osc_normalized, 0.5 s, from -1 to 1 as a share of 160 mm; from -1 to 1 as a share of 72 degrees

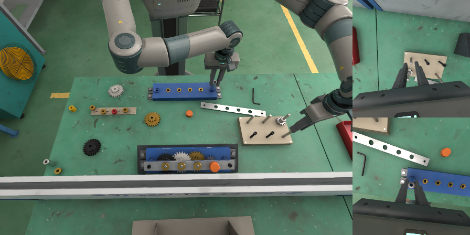R 470 133 82, 0 0 -100, -17 -99 0, 20. L 766 368 132, 0 0 -100, 10 -100 0, 24. Base. Camera 933 -126 736, -44 7 -90, 18 98 -1

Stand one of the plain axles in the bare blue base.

[-0.005, -0.005, -0.008, 0.000, 0.000, 0.000, 1.00, -0.004, 0.003, -0.035, 0.000, 0.000, 0.000, 0.62, 0.000, 0.000, 0.000]
